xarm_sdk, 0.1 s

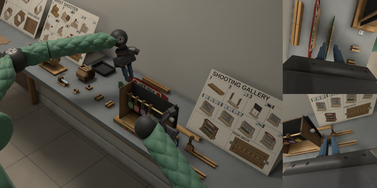R 711 -271 181, 80 -4 -60, -5 -100 0, 11. L 973 187 103, -2 -37 -93, -100 5 0, 24. Base. Camera -215 -821 1124, 64 50 -58, 64 -77 4
right.set_servo_cartesian([711.1, -271.4, 181.0, 180.0, -53.3, -2.8])
right.set_gripper_position(87)
left.set_servo_cartesian([972.8, 186.9, 102.9, -179.9, -21.9, -93.1])
left.set_gripper_position(184)
base.move(0.0, 0.0, 0.0)

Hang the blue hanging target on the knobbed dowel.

right.set_servo_cartesian([700.6, -219.6, 180.2, 180.0, -53.2, -2.7])
right.set_gripper_position(2)
left.set_servo_cartesian([972.7, 186.8, 103.0, -179.9, -21.9, -93.1])
